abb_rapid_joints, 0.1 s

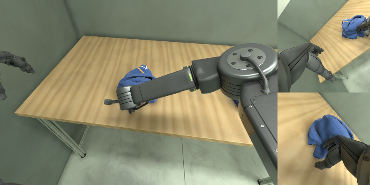R joints 97 -1 -118 97 -125 71 -68, 477 98 25, 0 0 -100, 100 1 0, 55, tips 13 6 105, 17 73 105, 3 73 105, -10 74 102, -23 75 92. L joints 55 124 -33 137 106 -60 28, 329 370 277, 0 0 -100, -100 0 0, 81, tips 13 10 103, 18 -89 104, 3 -89 105, -11 -90 102, -24 -88 86. Torso joints 653. Base. Head 9 49. Camera 130 14 521, 65 10 -75, 15 -99 0
T_ROB_R: MoveAbsJ [97.3,-1.5,-117.6,97.1,-125.0,70.5,-68.2], vmax, fine, tool0;
T_ROB_R: g_MoveTo 54.8;
T_ROB_R: Set_thumb [12.7,5.6,104.7];
T_ROB_R: Set_index [17.5,73.0,105.5];
T_ROB_R: Set_middle [3.5,73.0,105.1];
T_ROB_R: Set_ring [-10.3,73.7,102.1];
T_ROB_R: Set_little [-23.2,74.9,91.7];
T_ROB_L: MoveAbsJ [55.2,123.6,-33.3,137.0,105.6,-59.9,27.8], vmax, fine, tool0;
T_ROB_L: g_MoveTo 80.6;
T_ROB_L: Set_thumb [12.6,10.3,103.3];
T_ROB_L: Set_index [17.7,-89.0,104.3];
T_ROB_L: Set_middle [3.3,-89.5,105.3];
T_ROB_L: Set_ring [-10.6,-90.1,102.1];
T_ROB_L: Set_little [-23.7,-87.9,85.8];
Set_torso [653.2];
Set_base [0.0,0.0,0.0];
Set_head [8.7,48.6];

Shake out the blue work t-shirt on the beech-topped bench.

T_ROB_R: MoveAbsJ [95.5,-1.4,-117.6,96.2,-126.6,70.6,-68.4], vmax, fine, tool0;
T_ROB_R: g_MoveTo 54.9;
T_ROB_R: Set_thumb [12.7,5.9,104.6];
T_ROB_R: Set_index [17.5,72.5,105.4];
T_ROB_R: Set_middle [3.4,72.4,105.1];
T_ROB_R: Set_ring [-10.3,73.9,102.2];
T_ROB_R: Set_little [-23.1,75.5,91.9];
T_ROB_L: MoveAbsJ [55.2,123.6,-33.5,137.2,105.3,-59.6,27.9], vmax, fine, tool0;
Set_torso [654.6];
Set_base [-0.1,-0.1,0.0];
